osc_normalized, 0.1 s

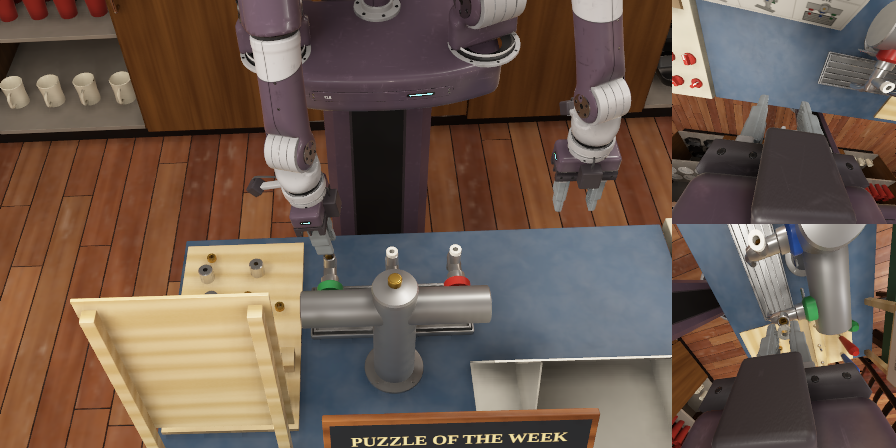R 387 -104 273, 1 18 -98, 99 -11 -1, 19. L 352 316 317, -1 0 -100, -1 -100 0, 44. Base. Camera 1235 -33 1326, -64 -4 -76, 0 100 -5

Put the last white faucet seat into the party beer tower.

[-0.004, 0.010, 0.001, 0.001, 0.002, 0.005, 0.99, 0.000, 0.000, 0.000, 0.000, 0.000, 0.000, 0.07, 0.000, 0.000, 0.000]
